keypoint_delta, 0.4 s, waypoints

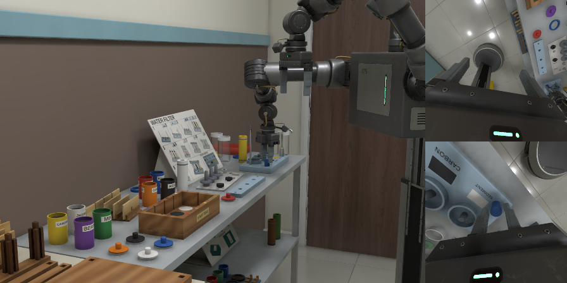R 240 469 2247, 0 100 0, 55 0 -83, 34. L 257 120 1624, 0 100 0, -47 0 88, 110. Base. Camera 528, 0 17 99, 100 0 0

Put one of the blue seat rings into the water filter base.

R510451506511501480488501517 L500500500 B500500500
